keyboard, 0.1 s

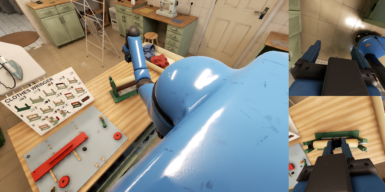R -116 507 759, -22 93 30, 81 1 59, 29. L -626 778 -463, 0 100 -1, 57 1 82, 94. Base. Head -55 51. Camera 1626, 0 78 63, 100 1 0

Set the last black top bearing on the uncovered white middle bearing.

R> x9 B 0 -9 -1.8
